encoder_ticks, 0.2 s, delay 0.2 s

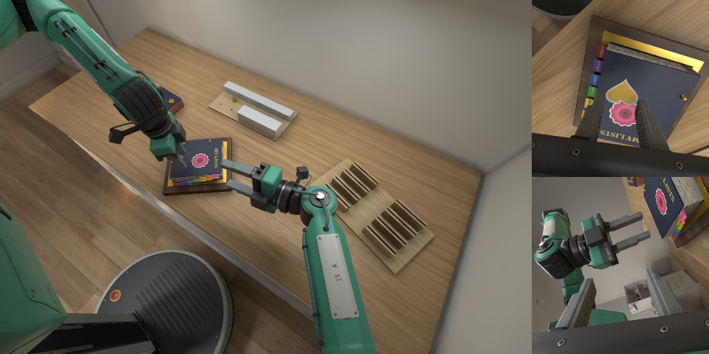R joints 48 48 -69 100 -31 60 5, 476 -73 169, -32 94 -9, -12 -14 -98, 60. L joints 84 37 -103 125 72 -75 -126, 439 101 99, 6 -6 -100, 58 81 -1, 36. Torso joints 664. Base. Camera 344 -337 659, 33 36 -87, 70 -71 -3
2593,2591,1268,3190,1691,2727,2104,60,2999,2473,875,3465,2868,1190,619,36,664,0,0,2048

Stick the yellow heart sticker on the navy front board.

2593,2591,1268,3190,1691,2727,2105,60,2988,2473,859,3470,2847,1203,563,34,664,0,0,2048
